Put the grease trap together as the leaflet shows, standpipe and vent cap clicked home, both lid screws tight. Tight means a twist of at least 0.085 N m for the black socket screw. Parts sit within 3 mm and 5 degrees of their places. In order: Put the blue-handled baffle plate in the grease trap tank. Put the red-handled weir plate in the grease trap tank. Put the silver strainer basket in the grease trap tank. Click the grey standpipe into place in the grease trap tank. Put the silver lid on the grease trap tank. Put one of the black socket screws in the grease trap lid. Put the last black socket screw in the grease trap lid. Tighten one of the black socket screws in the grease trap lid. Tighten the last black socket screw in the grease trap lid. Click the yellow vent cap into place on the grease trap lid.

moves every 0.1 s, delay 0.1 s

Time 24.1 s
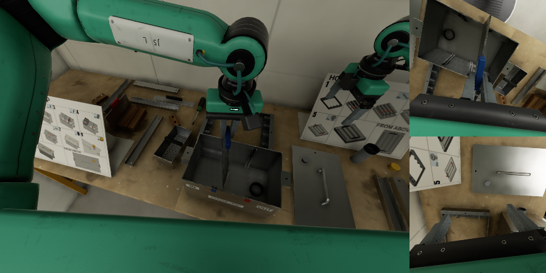C553 R609589344500600500493500400110e656546264 L515582315499600501400499505011e426518333 E503553

L495510507498499499500
L496510505499502499500
L499506501500506499500
L501503498500511500500
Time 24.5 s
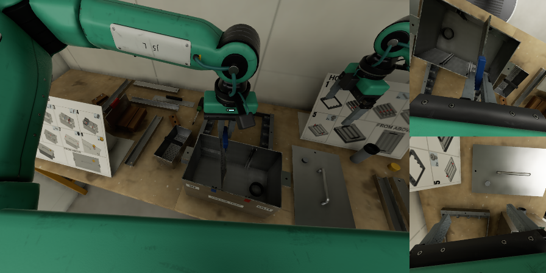C553 R609589344500600500493500400110e656546264 L514585317500600499400500505011e424521334 E503553

L501500497500514500500
L501499498500514500500
L500500499500511500500
L499506499500506500500
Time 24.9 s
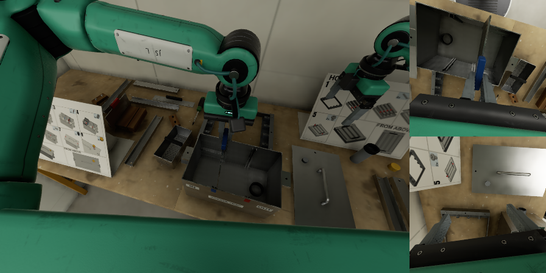C553 R609589344500600500493500400110e656546264 L515587317500600499403500524011e425524335 E503553

L498513499
L499518498
L499522498
L499530498
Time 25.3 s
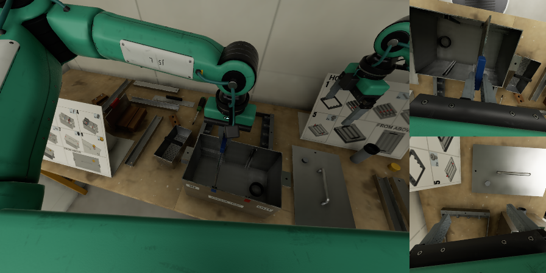C553 R609589344500600500493500400110e656546264 L515592317500600500404500529011e426527336 E503553

L499537499
L499541499
L499540498
L499535498
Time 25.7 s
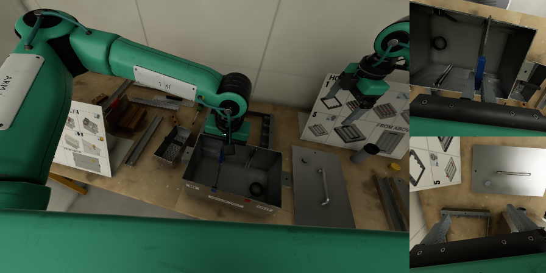C553 R609589344500600500493500400110e656546264 L515608317500600500404500529011e427536338 E503553

L499528498
L499519498
L499512498499500499500
L499508499
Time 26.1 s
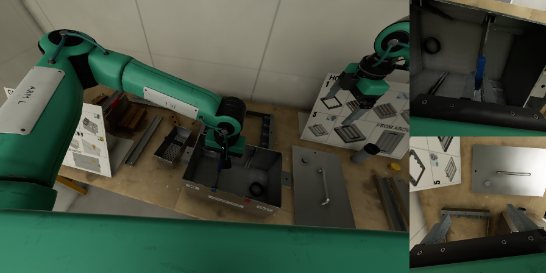C553 R609589344500600500493500400110e656546264 L515622317499600500404500529011e429544339 E503553

L499506498e501502500
L499503498
L499502498500500500500
hold
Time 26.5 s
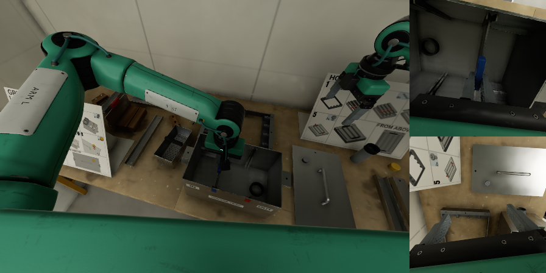C553 R609589344500600500493500400110e656546265 L515624317500600499404500530011e429544339 E503553

hold
L499498499
hold
hold
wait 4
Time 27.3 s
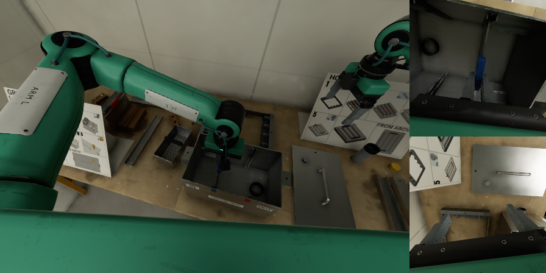C553 R609589344500600500493500400110e656546264 L515624317500600499404500530011e429544339 E503553

hold
L499498499500500500522
L499499499
hold
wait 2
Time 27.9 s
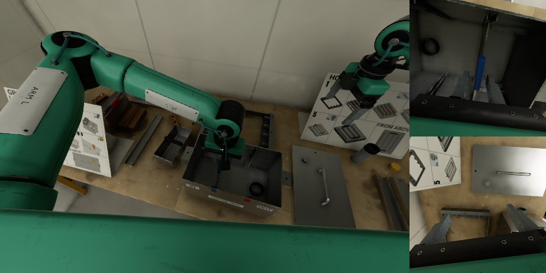C553 R609589344500600500493500400110e656546265 L515624317500600499404500530033e429544339 E503553

L499493499
L498481499
L492470502500499500504
L482463507
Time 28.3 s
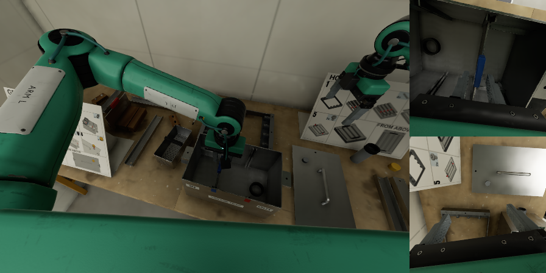C553 R609589344500600500493500400110e656546264 L515620317500600499404500530033e429542339 E503553

L469469514500498500500
L457484520500497500500
L451496524500497500500
L449499525500496500505e448499482
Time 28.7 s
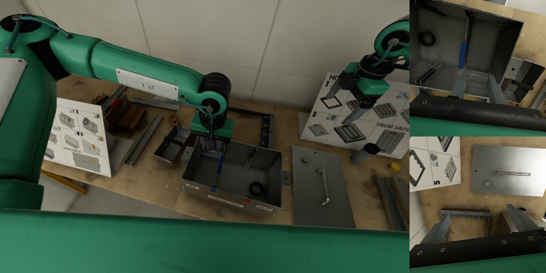C553 R609589344500600500493500400110e656546265 L503609323500600499404500527037e413536336 E503553

L450499525500496500500
L451498525501497500500
L450499525501497501500
L449499525500496501504
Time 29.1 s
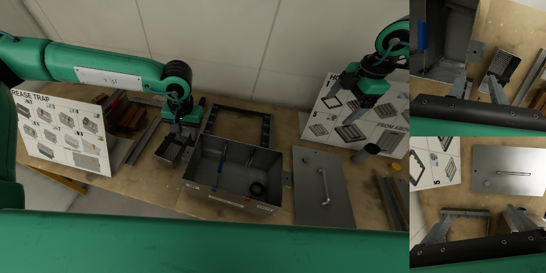C553 R610589344500600500493500400110e657546264 L483608335501600499402501522042e391536327 E503553

L450499525500496500500
L450498525500496500500e468501475
L452498523501496500500
L456498522501497500503
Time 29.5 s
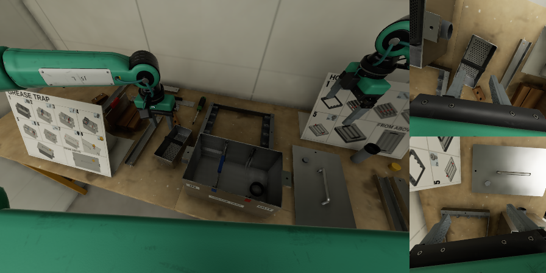C553 R610589344500600500493500400110e657546264 L461608346501600499401501516046e375538316 E503553

L465499517500498501500
L475499512500498501500
L486499507
hold
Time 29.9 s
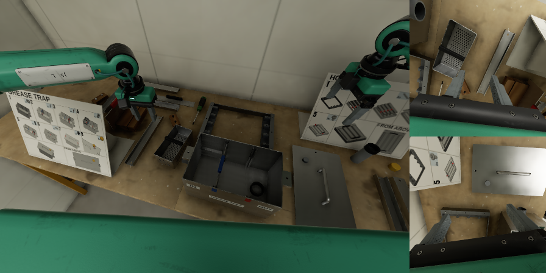C553 R610589344500600500493500400110e657546265 L445608355500600499401501512049e366540308 E503553

hold
hold
hold
hold
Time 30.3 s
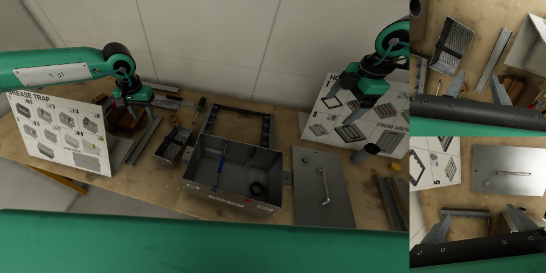C553 R610589344500600500493500400110e657546265 L445607355500600499401500512049e366540308 E503553

L500499499
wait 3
B496497495
B486489482
B474480468
B468476462
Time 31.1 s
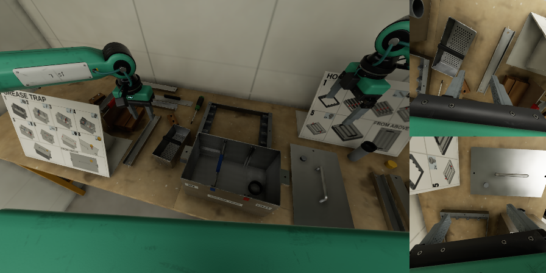C553 R610588343501600499493499400110e661545258 L446608354501600499401501512049e370539306 E503553

B471478465
B481485476
hold
hold
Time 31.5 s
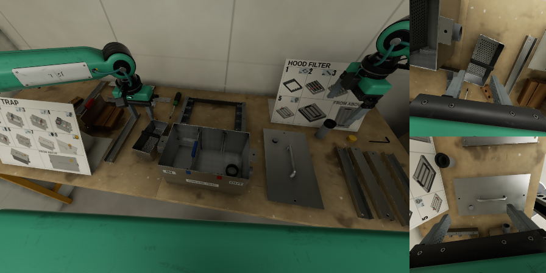C552 R609589345499600501493501400110e654546268 L444606356499600500401499512049e363540311 E503553

hold
hold
hold
hold
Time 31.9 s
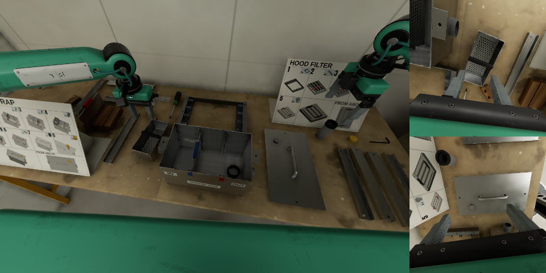C553 R610589344500600499493499400110e658545263 L445608355501600499401501512049e367540307 E503553

hold
hold
hold
hold
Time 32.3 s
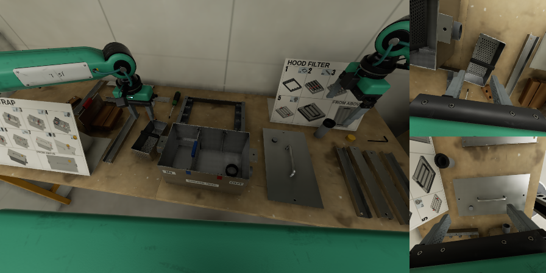C553 R610589344500600500493500400110e657546265 L445607355500600500401500512049e366540309 E503553

R507506503500500500496 L489497504
R515514509500500500487 L477495511
R521522517 L465495519
R525528522500500500492 L457495524
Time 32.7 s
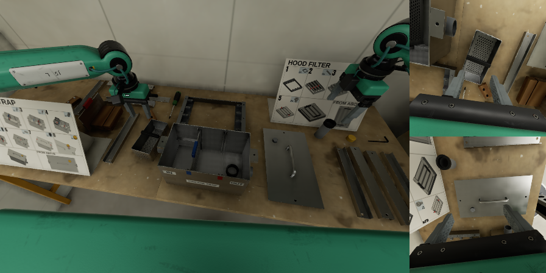C553 R613592346500600500493500400097e657547265 L440607358500600500401500512049e364540306 E503553

R528531523 L452495526
R529531523501500500492 L453494525e492500490
R530531523 L453493525e495498493
R530530523501500499494 L453493525
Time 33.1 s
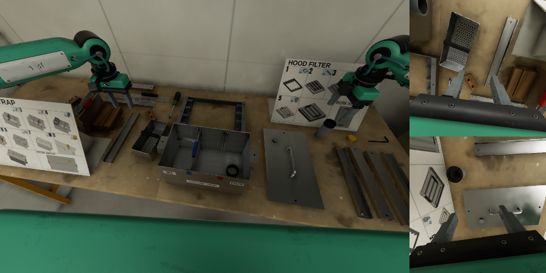C553 R625605356499600499493499400081e656550268 L421605369501600499401501512049e359541300 E503553

R527528521 L453495525
R522524518500500500497 L453497526
R516518513 L453502526
R511511508501500499500 L454506525
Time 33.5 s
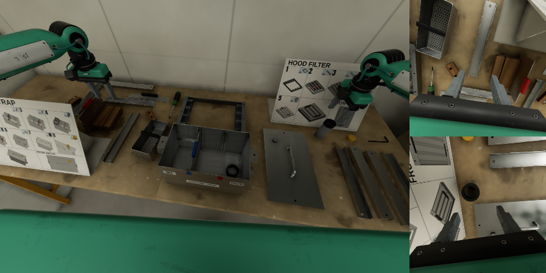C553 R637617365499600499493499400072e653554274 L401603381501600499401501512049e358542299 E503553

R506504503 L455511524
L456515524e510504513
L456517525
L457517525
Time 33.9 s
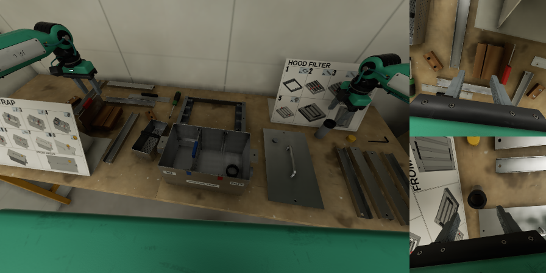C553 R640621367500600500493500400072e653555275 L381608392501600499401501512049e360544302 E503553

L460517523
L465515520
R500499499 L474511514
L484507509
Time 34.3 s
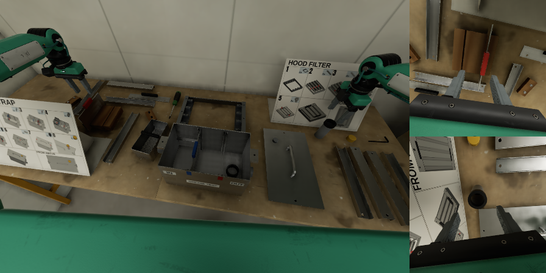C553 R640620367500600500493500400072e653555275 L364615402501600499401501512049e367548310 E503553

L493503504501499501500
hold
L500499498501500500500
hold
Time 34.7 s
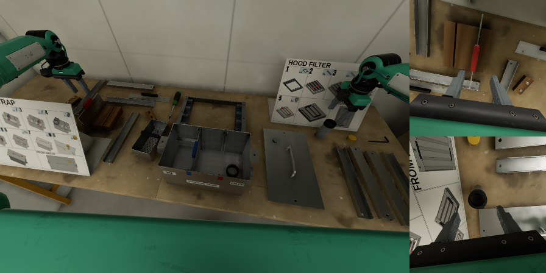C553 R640620367500600500493500400072e653555275 L359617405500600500401500511049e370550313 E503553

hold
hold
R501500499 L501499499
L501499499
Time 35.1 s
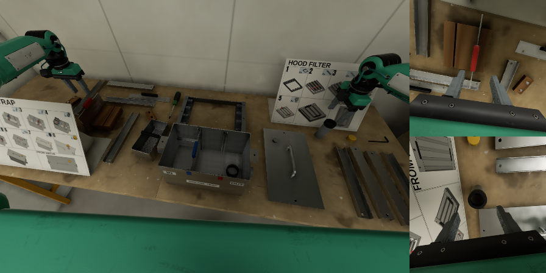C553 R640621367500600500493500400072e653555275 L359617405500600500401500511049e369550312 E503553

L501499499
hold
hold
L504510494
L507520490
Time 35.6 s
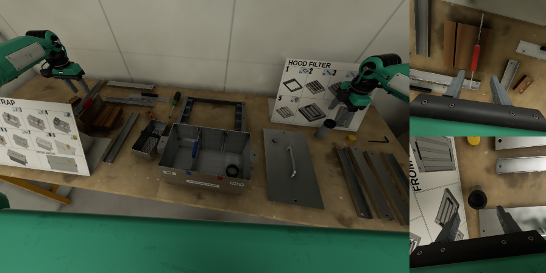C553 R640621367500600500493500400072e653555275 L359617405500600500401500511049e369550312 E503553

L506525491
L504524495
L502521497
L501516499
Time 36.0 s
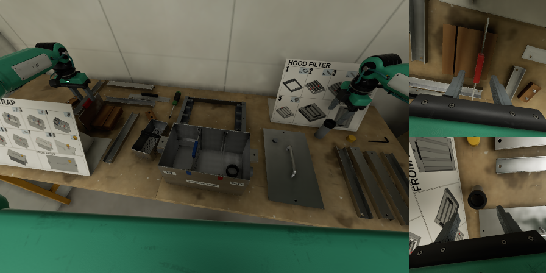C553 R640621367500600500493500400072e653555275 L362627402500600500401500511049e367554311 E503553

L500509499
hold
hold
L500498498500500500460
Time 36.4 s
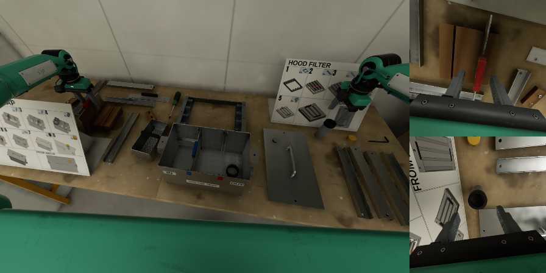C553 R640621367500600500493500400072e653555275 L362631402500600500401500511049e368556311 E503553

L500499498500500501460
L500499499500500500460
L500499499500500500480
hold
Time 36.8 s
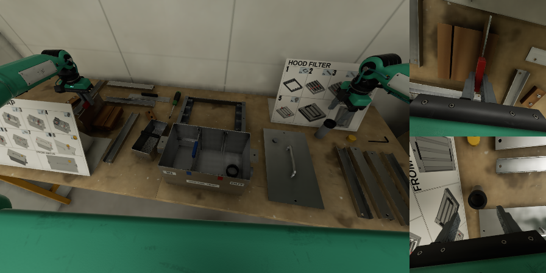C553 R640621367500600500493500400072e653555275 L362631402500600500401500511012e368556311 E503553

hold
hold
hold
L500486499
L500471499
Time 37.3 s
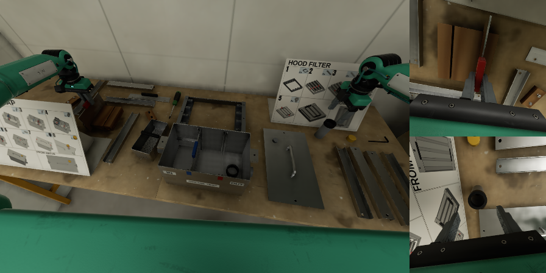C553 R640621367500600500493500400072e653555275 L362631402500600500401500511012e368556311 E503553

L500452499
L501440498
L501433498e502472501
L500433498e505472504
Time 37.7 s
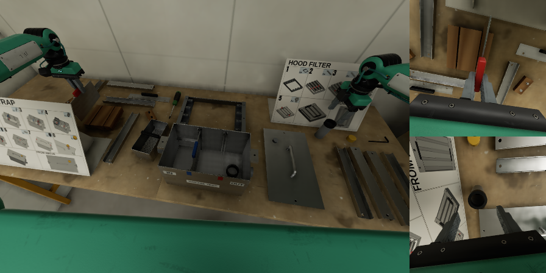C553 R640620367500600500493500400072e653555275 L362607402500600500401500511012e366545309 E503553

L500432499e508473505
L501433499
L501433499
L503435498
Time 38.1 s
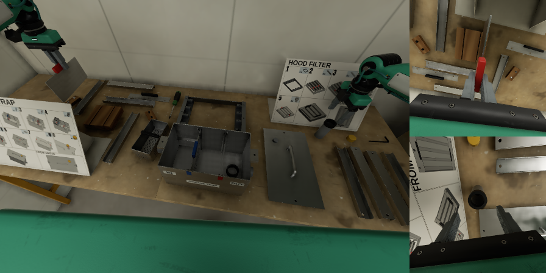C553 R640620367500600500493500400072e653555275 L362578402500600500401500511012e369534309 E503553

L515443492
L529455485
L543474477500499500500
L552490473500498500500
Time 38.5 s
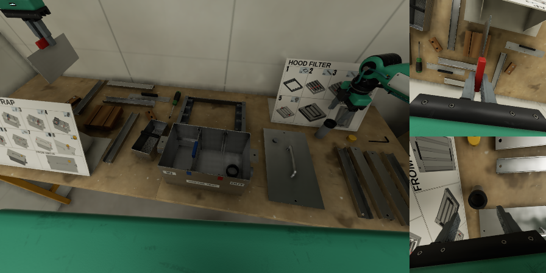C553 R640620367500600500493500400072e653555275 L370560398500600500401500511012e369527308 E503553

L556500472500498500500e490498488
L558503472499498500500
L559505471499498499500
L559508471499498499500
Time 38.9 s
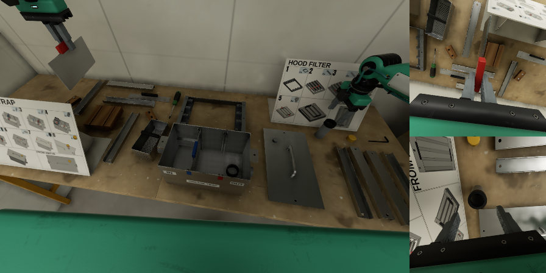C553 R640620367500600500493500400072e653555275 L394560387499600500400499508012e364526301 E503553

L559511471500498499500
L559512471500498499500e505498506
L559512470499498499500e509497510
L559512471499497500500e512496513
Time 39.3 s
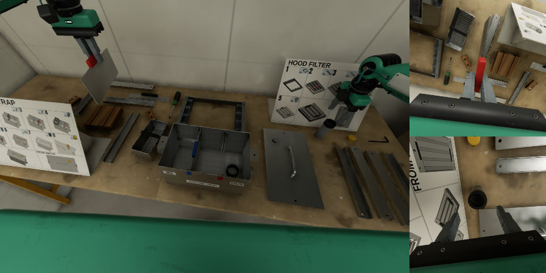C553 R640621367500600500493500400072e653555275 L419565375500600501400500505012e363526301 E503553

L560513471e515496516
L559512471500498499500e518495518
L559512470500498499500e522495520
L559512470499498499500e526494523
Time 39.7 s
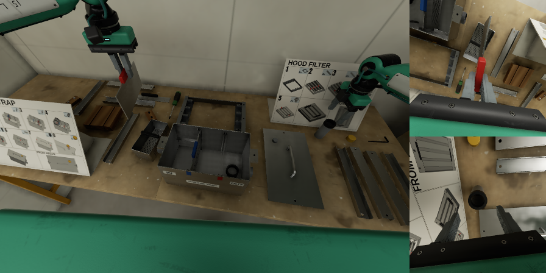C553 R640621367500600500493500400072e652555275 L444571363499600501400499501012e369524306 E503553

L559512471499498499500e531493525
L559512471500498499500e534493525
L559513470500498499500e538494526
L559512470499498499500e542494526
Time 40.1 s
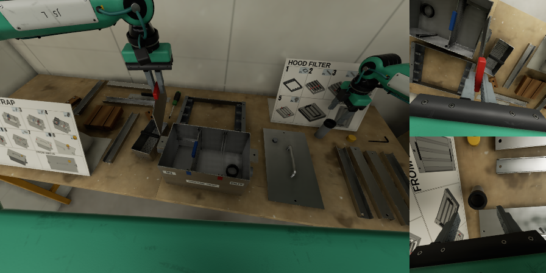C553 R640621367500600500493500400072e652555275 L469576351499600501400499498012e381520316 E503553

L559512470499498499500
L558512470500498499500
L558512471500498499500
L556511472499498499500
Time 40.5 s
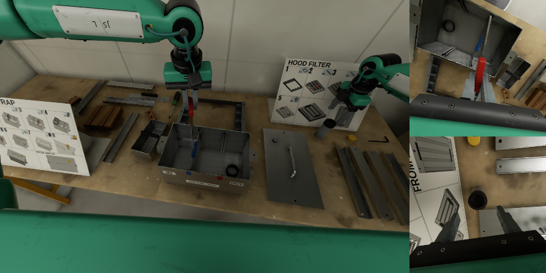C553 R640621367500600500493500400072e652555275 L497582337500600501400500495012e406517328 E503553

L550511474
L541511478500499500500
L527511485500499499500e531501507
L515510491499499499500
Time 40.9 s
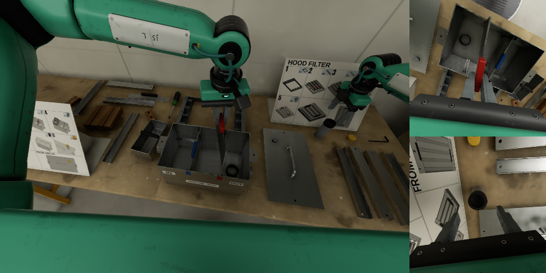C553 R640621367500600500493500400072e652555275 L514586329499600501400499493012e421517332 E503553

L505505495
hold
hold
L499499498
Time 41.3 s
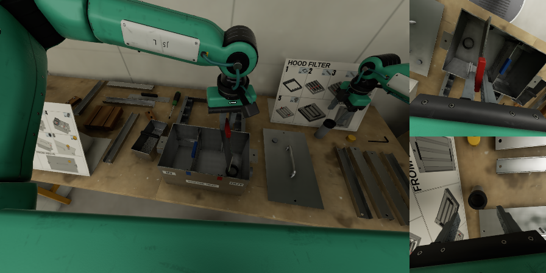C553 R640621367500600500493500400072e652555275 L517589328500600500400500492012e425517333 E503553

hold
hold
L498499499
L497499498
hold
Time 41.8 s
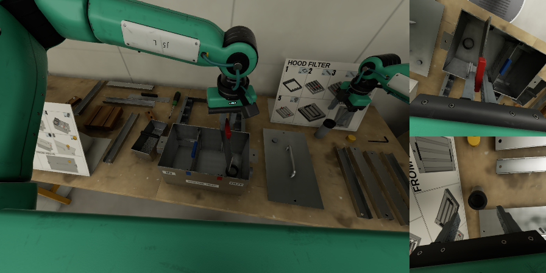C553 R640621367500600500493500400072e652555275 L516589328500600500400500492012e425518333 E503553

hold
hold
L500506500
L500514500
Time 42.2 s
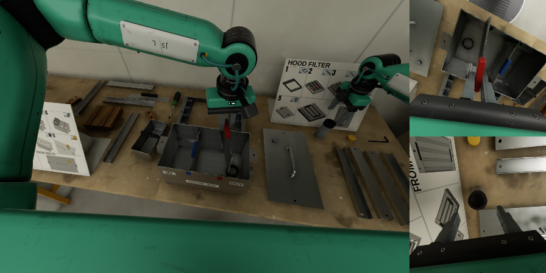C553 R640621367500600500493500400072e652555275 L516589327500600500400500492012e425518333 E503553

L500514500500502500500
L500508499500505500500
L500503499500510500500
L500501498500514500500
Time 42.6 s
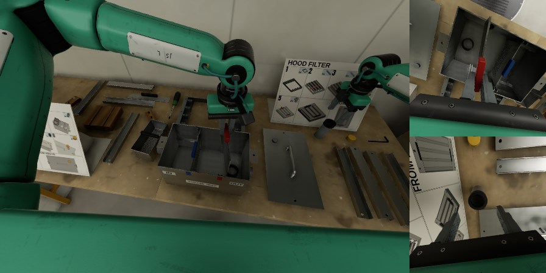C553 R640621367500600500493500400072e652555275 L517595328500600500400500498012e426521334 E503553

L500500498500514500500
L501501499500512500500
L500506499500507500500
L499512499
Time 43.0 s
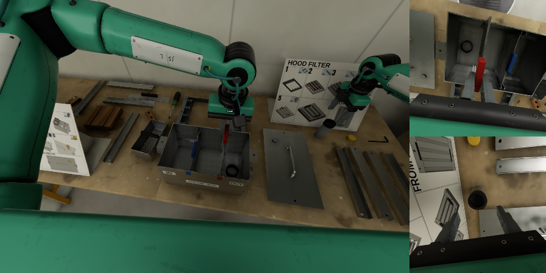C553 R640621367500600500493500400072e652555275 L517596328499600500401499517012e427523335 E503553

L499518499
L499522499
L499530499
L499538499500500499500
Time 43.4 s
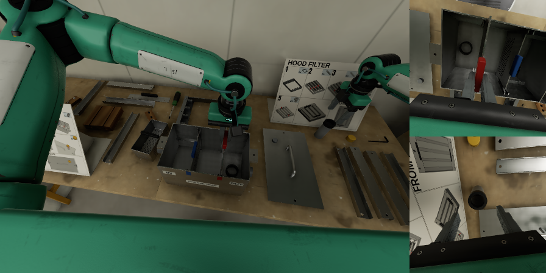C553 R640621367500600500493500400072e652555275 L517605328499600500402499517012e428527336 E503553

L498542499
L499540499e508521504
L499535499
L499529499
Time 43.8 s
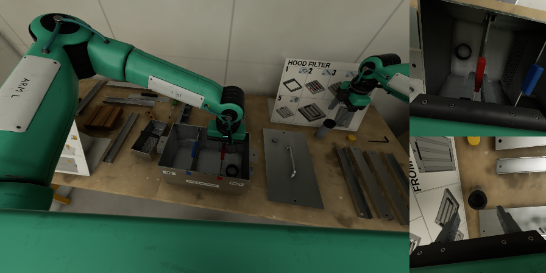C553 R640621367500600500493500400072e652555275 L517623328500600500402500518012e431536338 E503553

L499520499
L499512499
L499507499
L499506499
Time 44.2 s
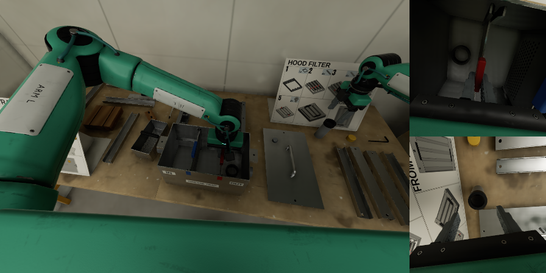C553 R640621367500600500493500400072e652555275 L517632328500600500402500518012e432542339 E503553

L499503499
hold
hold
L499498499
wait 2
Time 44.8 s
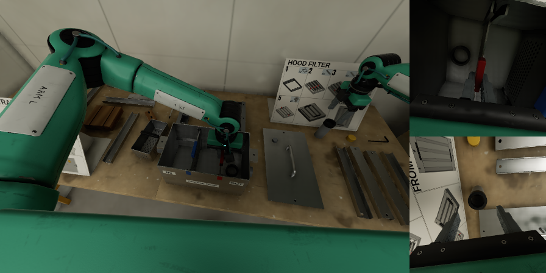C553 R640621367500600500493500400072e652555275 L517633328500600500402500518012e432543339 E503553

hold
L499499499500500500522
hold
hold
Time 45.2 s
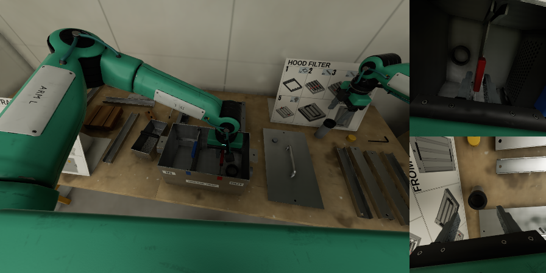C553 R640621367500600500493500400072e652555275 L517633328500600500402500518034e432543339 E503553

hold
L499496499
L499485499
L499471499
